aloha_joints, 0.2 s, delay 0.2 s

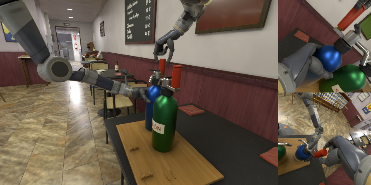R joints 3 84 -76 20 111 -92 -94, 610 -43 355, 0 0 -100, -35 94 0, 21, tips 15 22 125, 16 72 125, 6 43 74, -10 40 66, -22 40 59. L joints -13 30 19 33 85 -60 -34, 560 -55 173, -18 -96 -21, -98 18 0, 86, tips 15 7 123, 21 -95 125, 4 -94 127, -13 -95 123, -28 -94 108. Torso joints 716. Base. Camera 33 -382 409, 73 61 -32, 65 -76 2
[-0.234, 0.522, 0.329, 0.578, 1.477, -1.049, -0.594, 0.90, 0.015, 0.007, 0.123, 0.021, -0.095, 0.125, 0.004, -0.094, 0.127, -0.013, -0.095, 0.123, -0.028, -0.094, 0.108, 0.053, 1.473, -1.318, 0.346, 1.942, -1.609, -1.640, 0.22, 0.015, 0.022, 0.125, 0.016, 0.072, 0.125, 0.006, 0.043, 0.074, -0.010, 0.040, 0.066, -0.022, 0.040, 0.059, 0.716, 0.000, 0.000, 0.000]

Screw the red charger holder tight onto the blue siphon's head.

[-0.234, 0.521, 0.328, 0.582, 1.477, -1.049, -0.590, 0.74, 0.013, -0.040, 0.122, 0.021, -0.077, 0.126, 0.005, -0.070, 0.123, -0.012, -0.086, 0.123, -0.027, -0.087, 0.110, 0.090, 1.462, -1.313, 0.417, 1.938, -1.572, -1.582, 0.00, 0.015, 0.029, 0.125, 0.016, 0.062, 0.125, 0.006, 0.044, 0.074, -0.010, 0.040, 0.066, -0.021, 0.040, 0.059, 0.716, 0.000, 0.000, 0.000]
